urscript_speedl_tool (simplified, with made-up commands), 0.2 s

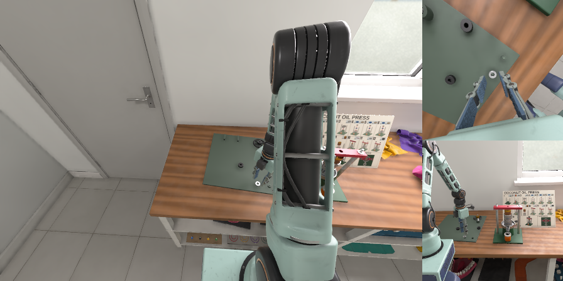R 232 671 410, 0 100 0, 63 0 -78, 37. Base. Camera 738, 0 71 70, 100 0 0

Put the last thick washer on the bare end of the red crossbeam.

speedl(in_tool([0.000, 0.000, 0.010, 0.00, 0.00, 0.00]), a=5)
rq_move(186)
set_base([0.000, 0.000, 0.00])
